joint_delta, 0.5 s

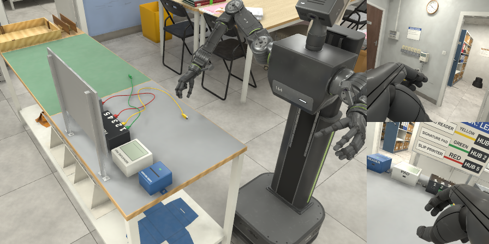R joints 56 120 -89 133 55 -3 55, 350 -391 120, 27 35 -89, 96 -14 24, 28, tips 12 33 104, 17 74 105, 3 73 105, -8 32 50, -18 32 45. L joints -14 87 40 138 39 -67 121, 488 338 398, 81 -35 -46, -52 -79 -32, 81, tips 13 10 103, 18 -89 104, 3 -89 105, -11 -90 102, -24 -88 86. Torso joints 676. Base. Camera 1151 598 912, -50 -63 -60, -79 62 1

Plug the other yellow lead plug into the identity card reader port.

R699458273457405478498501t500500500i500500500r500500500l500500500 L500500500500500500500500 B500500500
